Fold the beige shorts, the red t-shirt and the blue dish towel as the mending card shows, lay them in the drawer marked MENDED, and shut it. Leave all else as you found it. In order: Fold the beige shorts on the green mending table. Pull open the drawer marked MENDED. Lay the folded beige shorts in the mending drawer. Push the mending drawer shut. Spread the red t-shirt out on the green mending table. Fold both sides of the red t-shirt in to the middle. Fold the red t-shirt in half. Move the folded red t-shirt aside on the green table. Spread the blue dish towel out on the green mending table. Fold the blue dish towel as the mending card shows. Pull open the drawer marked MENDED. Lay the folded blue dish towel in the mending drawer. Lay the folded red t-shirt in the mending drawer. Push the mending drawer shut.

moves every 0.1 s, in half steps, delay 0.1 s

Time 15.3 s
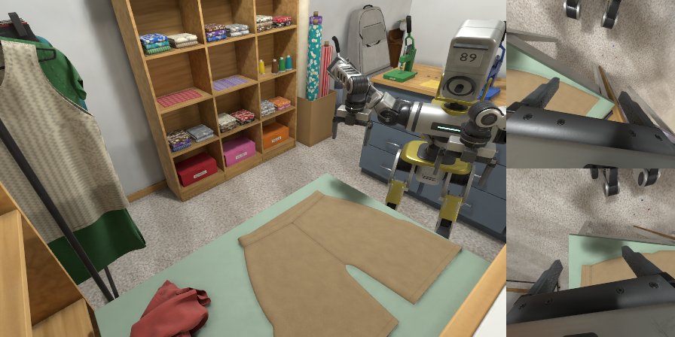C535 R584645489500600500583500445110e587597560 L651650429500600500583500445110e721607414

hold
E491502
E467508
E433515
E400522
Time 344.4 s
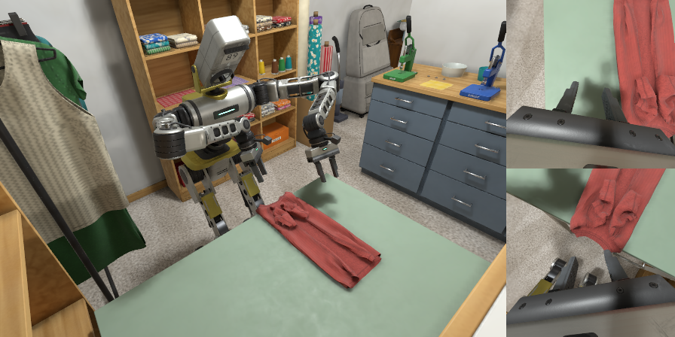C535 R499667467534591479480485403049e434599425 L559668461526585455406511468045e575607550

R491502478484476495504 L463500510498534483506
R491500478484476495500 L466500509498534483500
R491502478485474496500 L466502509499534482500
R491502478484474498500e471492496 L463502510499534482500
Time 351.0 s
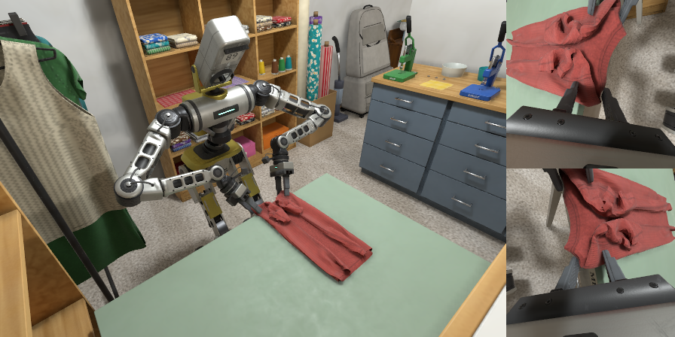C535 R492692449566573481548440437035e393640427 L519692469500573432452560564035e570648557

R505500494503500502490 L505498494502500501490
R506498492502500501490 L506496492502500501490
R505498494502500501490 L505498494502500501490
R505496494502500501490 L505496494502500501490
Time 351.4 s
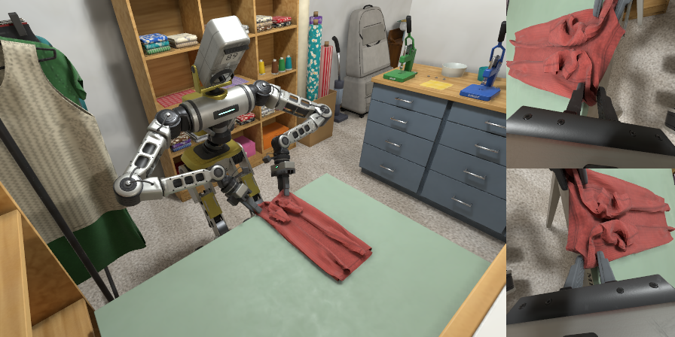C535 R493691448565573482549441436024e393640427 L519691468500573432451559564024e570647557

R504498495502500501492 L504498495503500500492
R504498495502500501493 L504496495501500498492
R502500497 L504500495
R502500497
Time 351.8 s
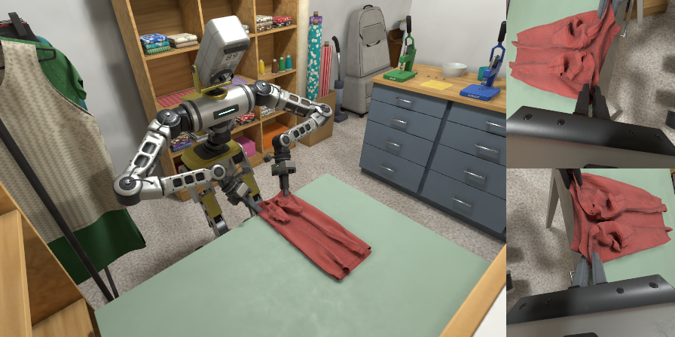C535 R494690447565573482549441436007e393639426 L520690468500574432452559565008e571646556

L502500497
hold
hold
R497492500502502504500 L504492501503500502500
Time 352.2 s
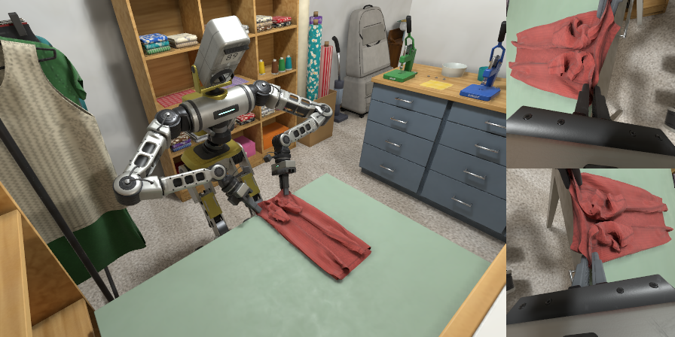C535 R494690447565574482549441435007e393638426 L520689467500574433452559565008e571646556

R496482502505502506500 L502482504506500505500
R496472502506500505495 L501474506508500506500
R496468502506500505500 L499470504508500506500
R497466500510500507500 L500466503510500507500
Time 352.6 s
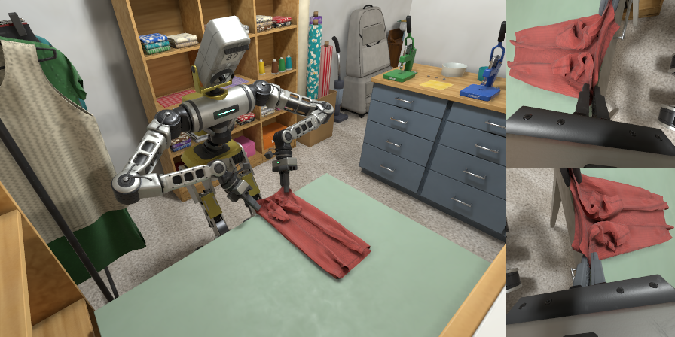C535 R493685447562577485551446433005e394635425 L520685468497577437449553568007e572642555

R501462498513500510500e506464489 L500462500511498508500
R502458497513500510500e510460490 L502458497511498508500
R502456497513500510500 L502456497513500510500
R502454497513500510500 L502454497513500510500
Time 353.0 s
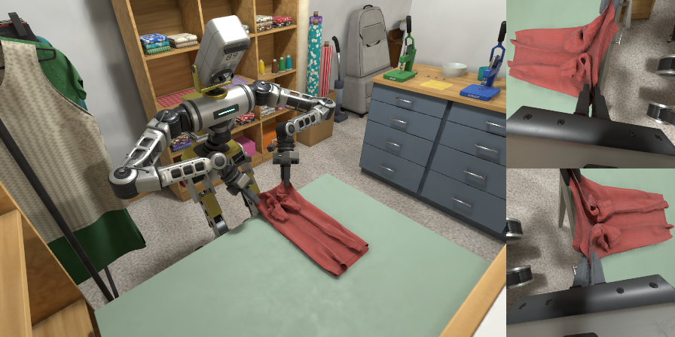C535 R493676447557582492554456428005e395627423 L520676468492582444446544572007e574636552

R502452497513500510500 L502452497513500510500e508464486
R502454497513500510500 L504452495513500510500
R504454495514500511500 L504454495514500511500
R505454494516500512500 L505456494516500512500
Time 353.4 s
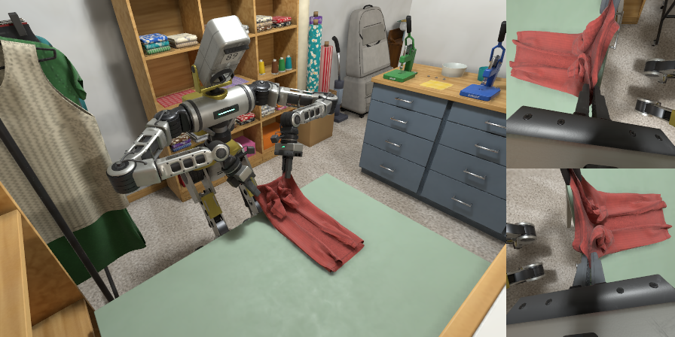C535 R493666446551586501557467424005e398622422 L521666467485586452443532575007e575629549

R506454492516500512500 L506454492514500511500
R506454492516500512500 L507452490514500511500
R506456492514500511500 L506456492514500511500
R504472495 L504472495510500507500
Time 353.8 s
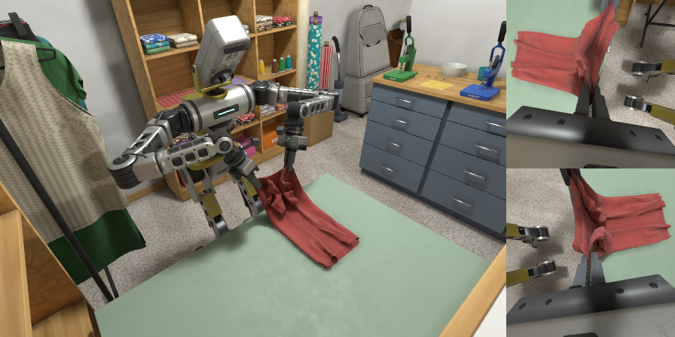C535 R495657445544589510559480422005e401618421 L522657466479589460441520578007e574625545

R501490498503500502500
hold
hold
hold
hold
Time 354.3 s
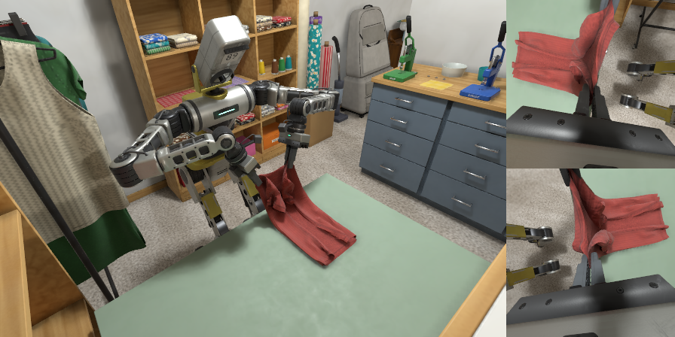C535 R495655444542590512559483421005e402617421 L523655465477590463440517578007e574624543

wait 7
R502506497508500506500 L504506498508500506500
R508512493516500512500 L508510493516500512500
R510514490519500514500 L510514490519500514500
R509514492519500514500 L509514492518500513500
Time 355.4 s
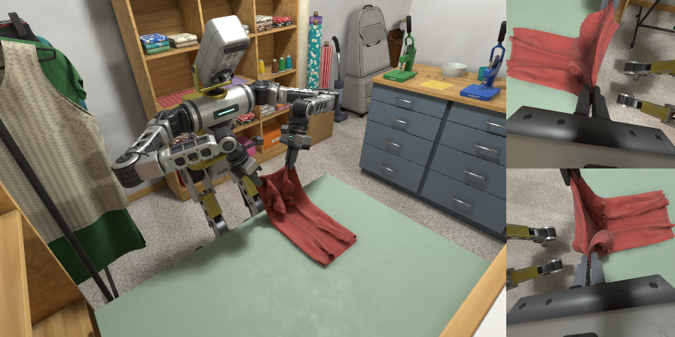C535 R496656444539591517560489421005e405617421 L523656465473591468440510579007e574624542

R508514493519500514500 L508514493518500513500
R508512493518500513500 L508512493518500513500
R505506494511500508500 L506508495511500508500
R501502498
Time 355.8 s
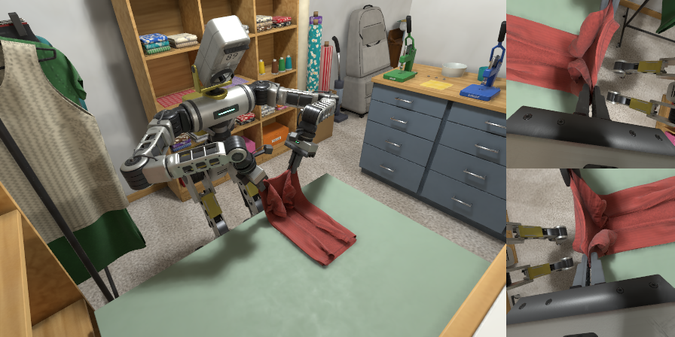C535 R498659442529591531560508420005e411619420 L525659463463591481440492579007e572626538

hold
hold
hold
hold
hold
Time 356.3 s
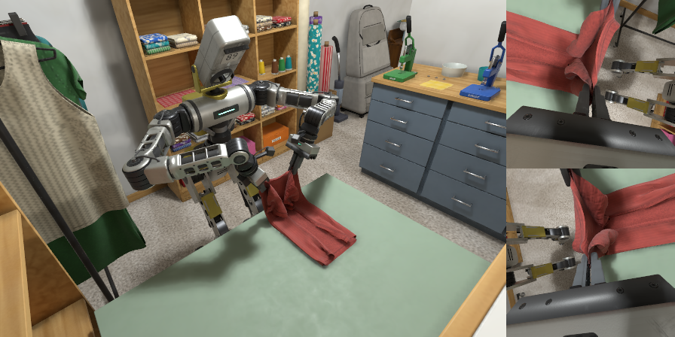C535 R498659442528591531560509420005e411619420 L525659463463591482440491579007e572626538

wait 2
B502500500
B509500500
L501500498 B523500500
B538500500
B550500500
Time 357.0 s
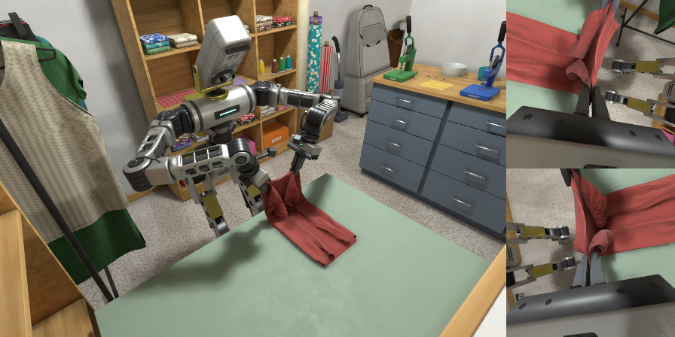C535 R501659437528591531560508420005e416619413 L529659458463591481440492579007e577626531

B556500500
B557500500
B553500500
B543500500
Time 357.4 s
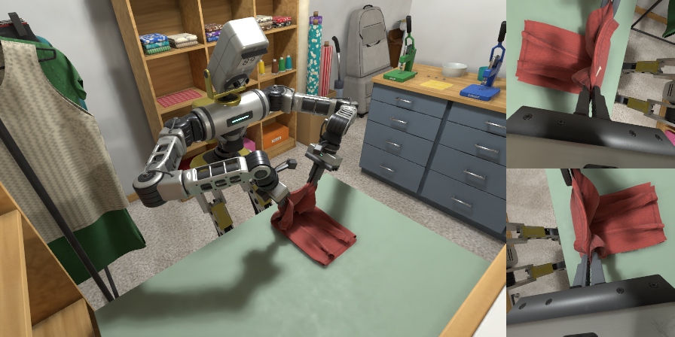C535 R516659418528591531560509420005e430619394 L543659439463591482440491579007e592626512

B528500500
B512500500
hold
hold
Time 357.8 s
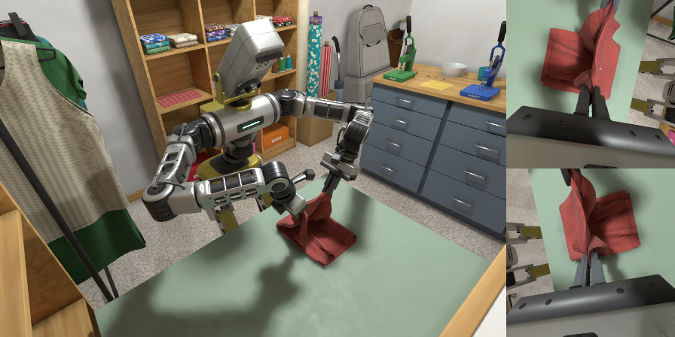C535 R522659409528591531560509420005e435619388 L550659430463591482440491579007e596626505

hold
hold
hold
hold
R512512487508500506500 L512512487508500506500
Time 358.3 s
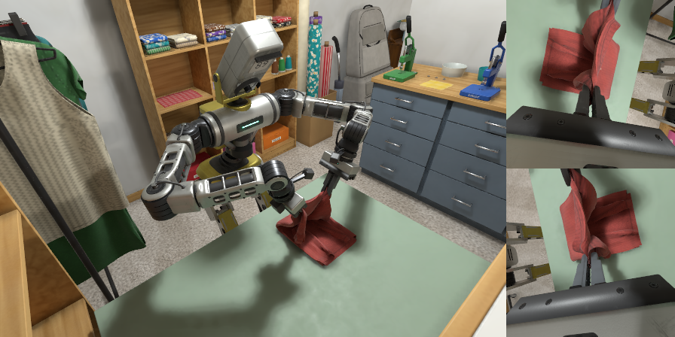C535 R522659410528591531560509420005e435619388 L549659431463591482440492579007e596626506

R525524474516500512500 L524524475516500512500
R528532469519500514500 L528532469519500514500
R526532469518500516500 L527532470519500514500
R523532472518500516500 L523532472519500514500
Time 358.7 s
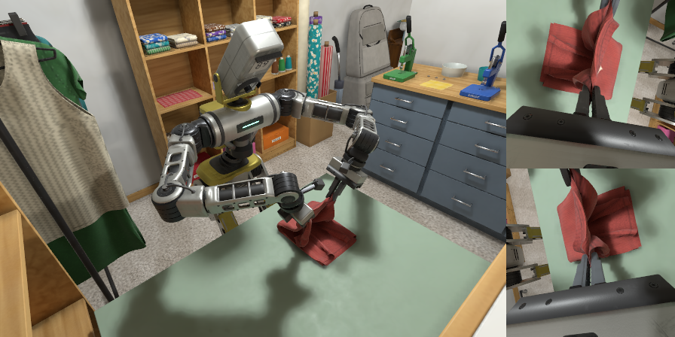C535 R526663405522589539559520422005e442622388 L553663426457590490441480578007e594628501

R521534476519500514500 L521532476518500513500
R517534478518500513500 L520534477516500512500
R516534479516500512500 L517534480516500512500
R516534479516500512500 L514536481516500512500
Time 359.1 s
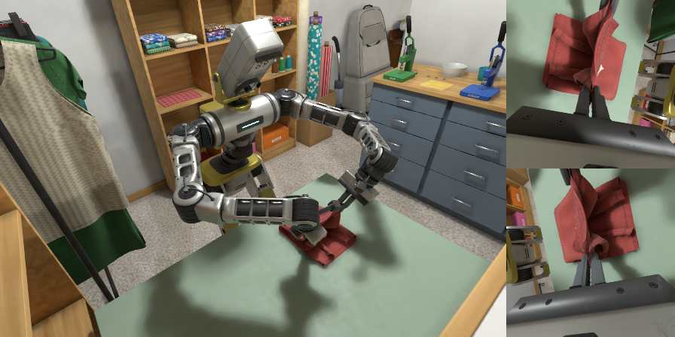C535 R530671399511584553556539426005e456626391 L558671420446584503444462574007e587631489

R514534481516500512500 L514536481516500512500
R512536484515500514500 L513536482517500510500
R511536486513500512500 L512534487516500509500
R506522492 L506520492508500506500
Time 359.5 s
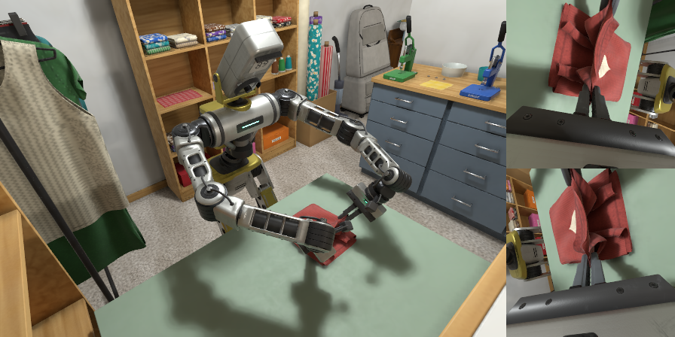C535 R533678396505579562552551431005e467629395 L561678417440579512448450569007e581632481

R501508498503500502500
R498500499
hold
L503502500
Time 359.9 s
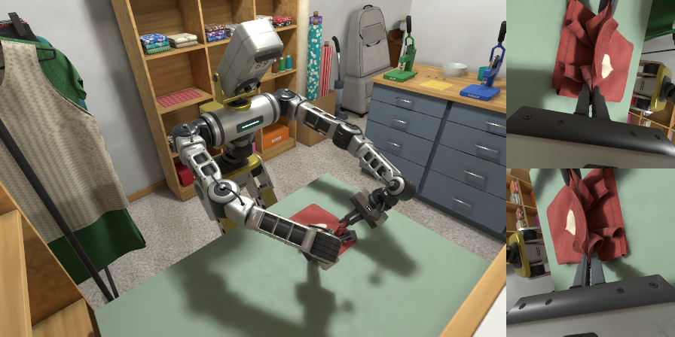C535 R534680395502576564551555433005e472630398 L561680416437577515450446567007e577633477

hold
hold
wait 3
R499500502
hold
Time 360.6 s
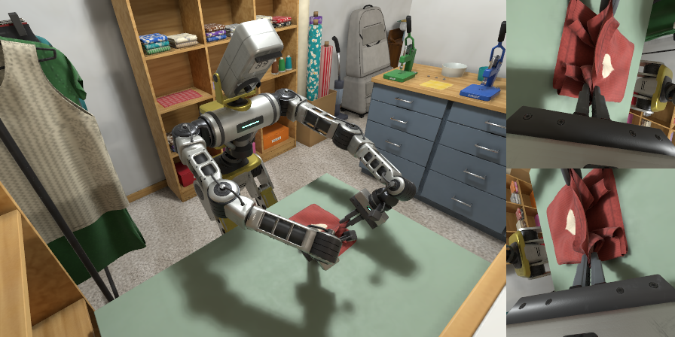C535 R534680395502576564551555433005e472630398 L562681416438577515450446567007e577633477

hold
hold
hold
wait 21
R500506497 L501504498502500501500
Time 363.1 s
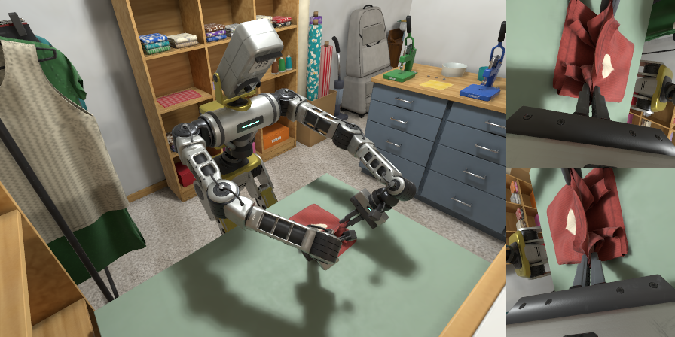C535 R534680395502576564551555433005e472630398 L562681416438577515450446567007e577633477

R501510496502500501500 L502510497503500502500
R502514497503500502500 L502514497503500502500
R502514497503500502500 L502514497
R502514497502500504500 L502514497503500500500
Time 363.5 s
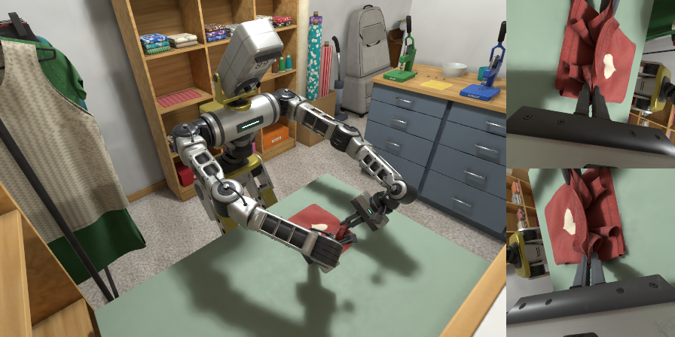C535 R534683395502575566550556434005e474631400 L562683416436575516450444566007e574633475

R502512497 L502512497504500501500
R501508498 L502508497
hold
hold
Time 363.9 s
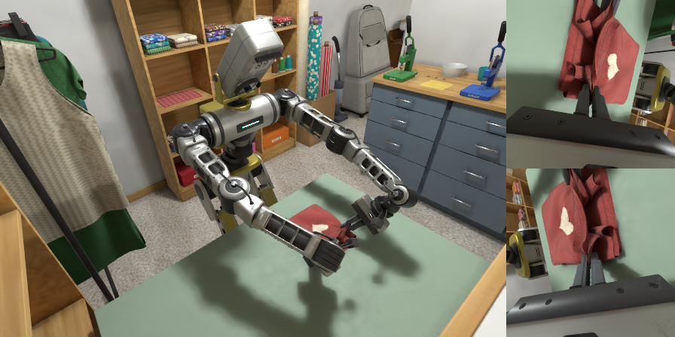C535 R534685394501575566549557434005e479631403 L562685415436575518451442565007e569632471

hold
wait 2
L500500503
hold
L499500502
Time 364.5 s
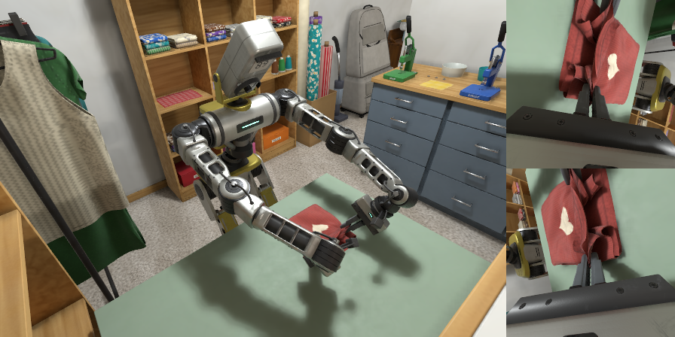C535 R535685394501575566549557434005e479631403 L563685415436575518451443565007e570633471

hold
hold
hold
R499498502500500500510 L500500503500500500504
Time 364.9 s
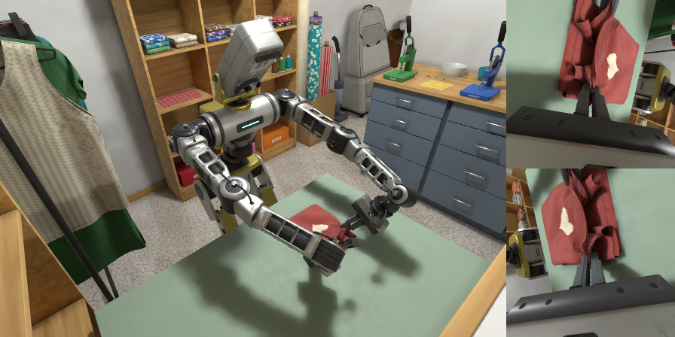C535 R535685394501575566549557434005e479631403 L562685415436575518451443565007e570633472

R498496503500500500518 L499496504500500500515
R497494500 L500494503
R498492499 L500494500498500499500
R501492496495500494500 L504492498492500494500
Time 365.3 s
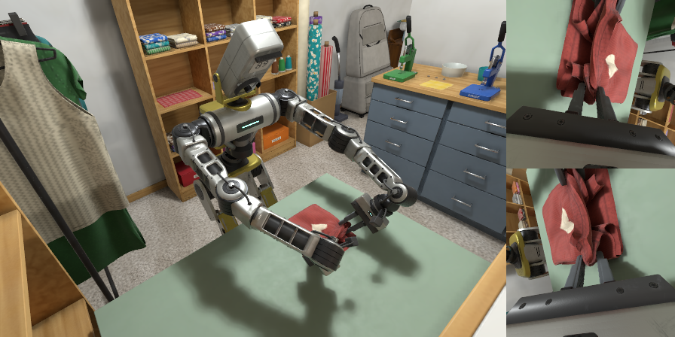C535 R534684394501575566549557434023e477631402 L562684416436575518451443565022e572633473

R502492491488500489500 L508492496486500489503
R502490484482500487500 L515490494484500488500
R506486479482500487503 L518488489483500490500
R505486476482500487500 L521484488481500488500
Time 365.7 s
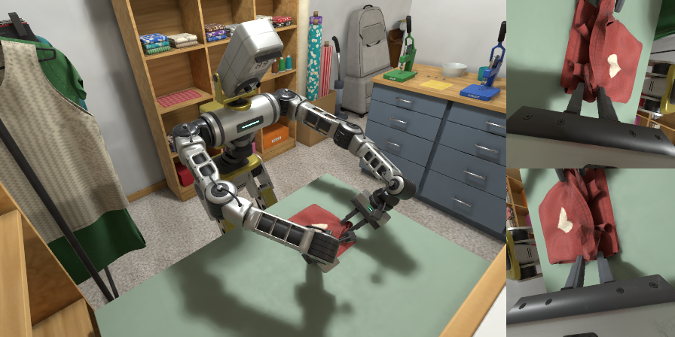C535 R535681391508582557554545429026e469629397 L565682414443581508446455571025e579632479

R504484478482500487500 L519482492482500487503
R500476480481500486503 L518478496481500486500
R498470483479500484505 L517472498479500484503
R496462485479500484500 L517462498479500484500
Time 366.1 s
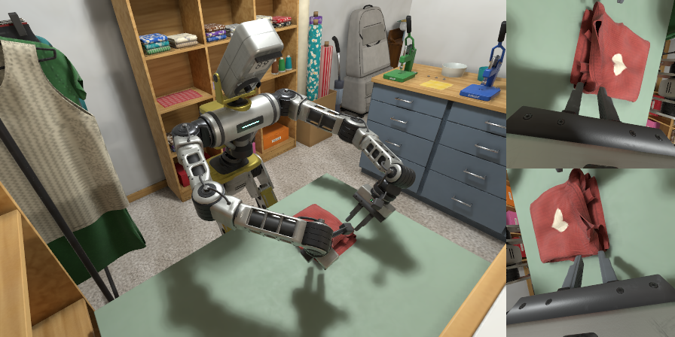C535 R535677387515587547557531424031e463627394 L569678413451587498443469576031e584631484

R498458486481500486500 L514458498481500486500
R499472492490500490500 L508472499489500492500
hold
R500500500500500500500 L500500500500500500500
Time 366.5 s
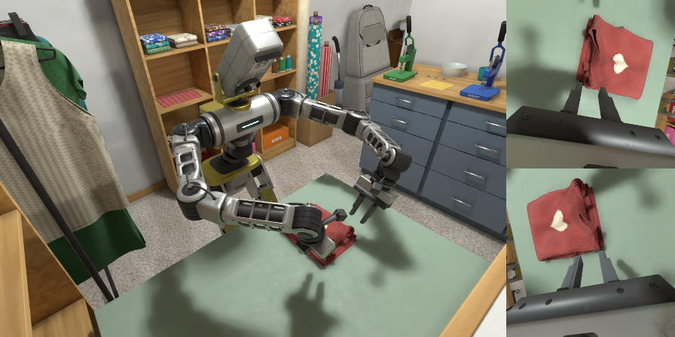C535 R535671385523590537560517421031e455623391 L571671413458590488441483579031e589628491

hold
hold
hold
R490504530490500503517 L480502513494500491493
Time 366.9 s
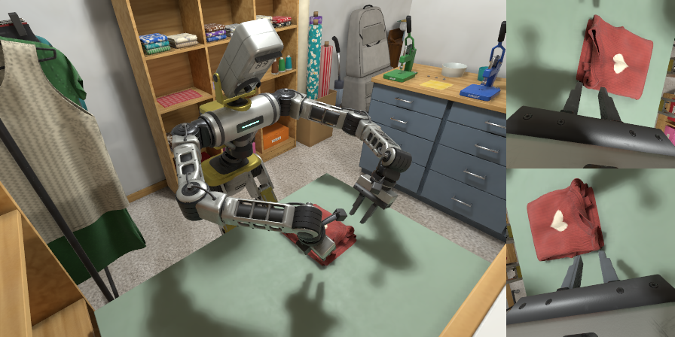C535 R535671385523590537559517421031e455623391 L571671413458590488441483579031e589628491

R480504560481498506533 L461502526488500483486
R476506572478498506500 L452502531486500482500
R478508566478500506518 L457506528486500482494
R481514556478500506500e490480497 L462508524487500480500
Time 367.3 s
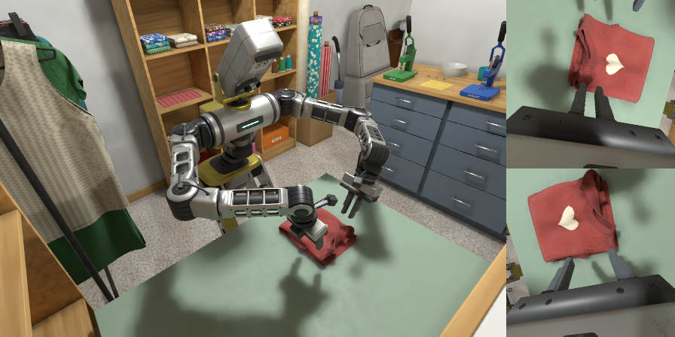C535 R530672398519595523559508420082e448621389 L562672418470593479439498579011e593628500

R485512546478498506516 L467506520486500479496
R489516534478498506500 L476506512484500481500
R493518522478498506500 L482510507486500482500
R497522510 L489514502489500484500
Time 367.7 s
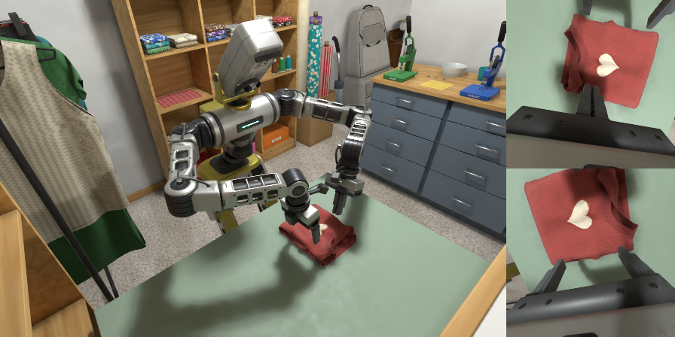C535 R528676406515599507560497420098e449618389 L557673421484594469440516579003e595628504

R500526503496500502500 L494520498492500487495
R500534500 L496526495494498488500
R500538500 L495532496494498488500
R500544500 L496538499494498488500
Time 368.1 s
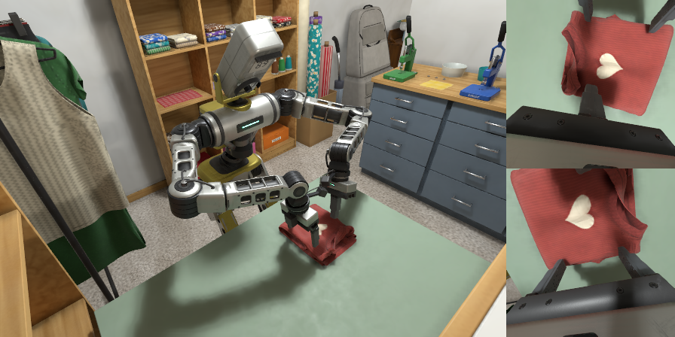C535 R528682406514599505560496420098e450621389 L556679421493593464441526577000e595630503

R500544500 L497538500496500489500
R500528500 L500524500496500492500
R500510500
hold
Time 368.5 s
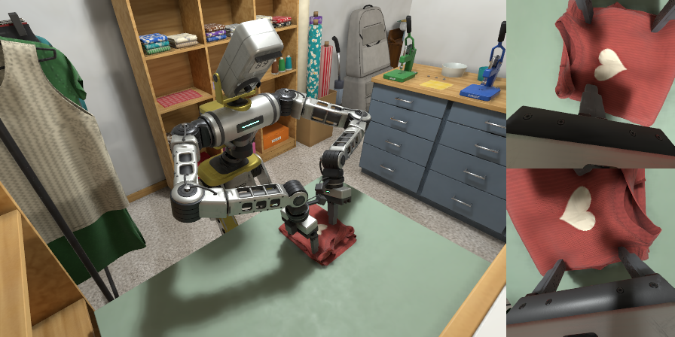C535 R528688406514599505560496420098e450624390 L555684421499592461443531576000e594632503

hold
hold
L508500489
L516500479
L519500474
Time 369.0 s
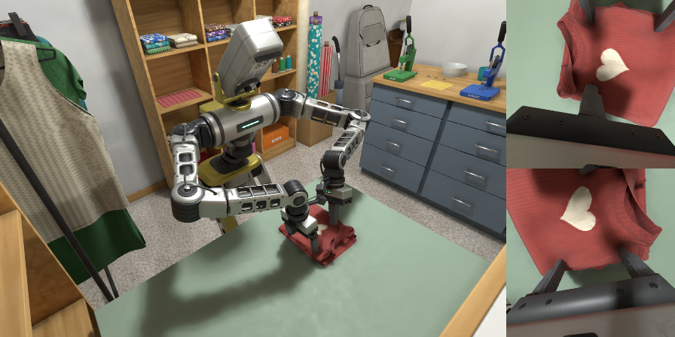C535 R528688407514599505560496420098e450624390 L556684419499592461443531576000e594632503

L520502473
L520504473
L522504471
L524506468
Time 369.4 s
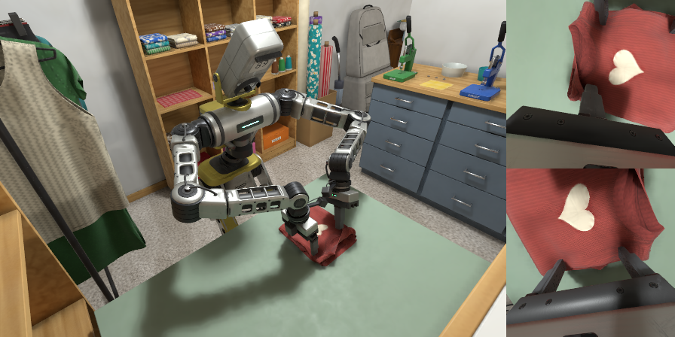C535 R528688406513599507558499419098e450624390 L560683414498591459444533576000e593632501

L521508468507496500500
L521506468
L521502468
L518502473
